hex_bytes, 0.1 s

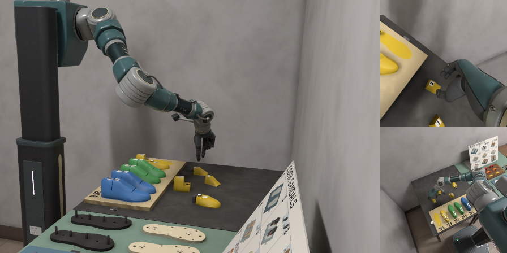R 55 434 1458, -1 100 0, 20 0 98, 40, tips 15 19 124, 23 74 125, 7 74 125, -10 40 66, -21 39 60. Base. Camera 511, 1 21 98, 100 -4 0

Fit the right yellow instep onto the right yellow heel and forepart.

805800888800800800941800800800800800800800800800800800800800800800800800800
